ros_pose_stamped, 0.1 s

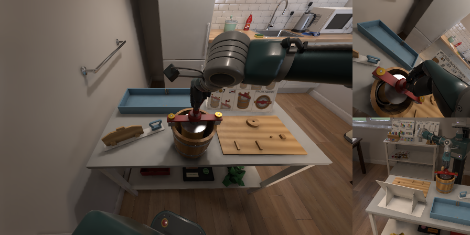R 456 69 264, 1 -1 -100, 91 40 1, 1, tips 15 38 124, 23 55 126, 6 52 123, -10 40 66, -21 39 60. Base. Camera 126 25 545, 65 23 -73, 34 -94 0
pose: {position: {x: 0.4564, y: 0.0688, z: 0.2638}, orientation: {x: 0.546, y: 0.838, z: 0.000, w: 0.005}}
gripper: {position: 0.0012}
thumb: {thumb_x: 0.0152, thumb_y: 0.0375, thumb_z: 0.1244}
index: {index_x: 0.0235, index_y: 0.0551, index_z: 0.1256}
middle: {middle_x: 0.0058, middle_y: 0.0523, middle_z: 0.1226}
ring: {ring_x: -0.0100, ring_y: 0.0399, ring_z: 0.0659}
little: {little_x: -0.0214, little_y: 0.0393, little_z: 0.0597}
base: {forward: 0.0000, left: 0.0000, turn_left: 0.000}

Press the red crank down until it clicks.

pose: {position: {x: 0.4546, y: 0.0679, z: 0.2477}, orientation: {x: 0.546, y: 0.838, z: -0.005, w: 0.001}}
gripper: {position: 0.0031}
thumb: {thumb_x: 0.0155, thumb_y: 0.0380, thumb_z: 0.1244}
index: {index_x: 0.0235, index_y: 0.0553, index_z: 0.1257}
middle: {middle_x: 0.0068, middle_y: 0.0583, middle_z: 0.1266}
ring: {ring_x: -0.0100, ring_y: 0.0399, ring_z: 0.0657}
little: {little_x: -0.0210, little_y: 0.0394, little_z: 0.0597}
base: {forward: -0.0002, left: -0.0002, turn_left: 0.000}
